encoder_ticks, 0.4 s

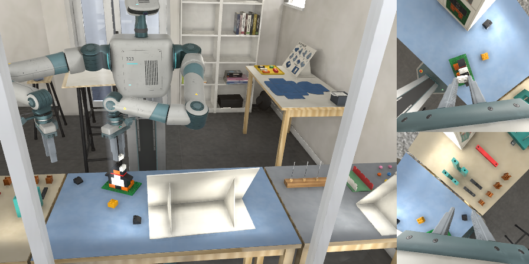R joints 68 74 -77 127 -99 88 -68, 444 -399 194, -1 0 -100, -86 -51 1, 52. L joints 70 1 -84 106 72 -101 156, 434 -121 172, -1 1 -100, 80 -60 -1, 31. Torso joints 809. Base. Camera 1714 17 934, -88 15 -45, 15 99 3
2823,2888,1177,3491,919,3048,1270,52,2847,2055,1087,3254,2872,904,3819,31,809,0,0,2048

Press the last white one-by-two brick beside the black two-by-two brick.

2823,2887,1177,3491,919,3048,1272,52,2805,2001,1067,3193,2816,924,3933,21,809,0,0,2048
